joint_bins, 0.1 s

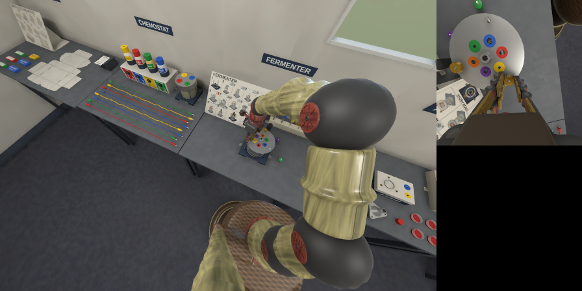R joints -25 10 34 99 0 38 133, 489 220 954, -1 0 -100, -95 30 1, 24. Torso joints 252. Base. Camera 33 219 1722, 40 17 -90, 40 -92 0

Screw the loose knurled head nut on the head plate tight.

128 128 128 128 128 129 164 75 128 128 128 128
